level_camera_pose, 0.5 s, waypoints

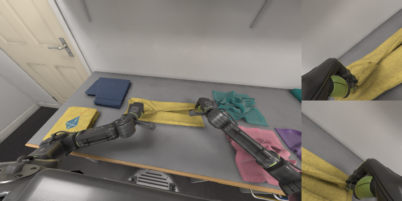R 299 515 392, 6 93 37, 15 -37 92, 0, tips 15 40 125, 21 51 126, 4 49 125, -13 46 121, -28 49 110. L -57 507 348, 6 93 37, -14 38 -92, 0, tips 13 -43 124, 22 -50 126, 3 -51 125, -12 -46 122, -27 -49 109. Base. Head 9 49. Camera 1346, 0 75 66, 100 0 0
R575629348506593537515463592000t500500500i500500500m500500500r500500500l500500500 L486627337506593537486538408000t500500500i500500500m500500500r500500500l500500500 B500500500 E500500

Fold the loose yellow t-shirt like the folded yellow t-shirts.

R575629351506593537515462591000t507545472i497472485m501487493 L486627340506593537486538408000t509458472i495527486m502513493 E501500
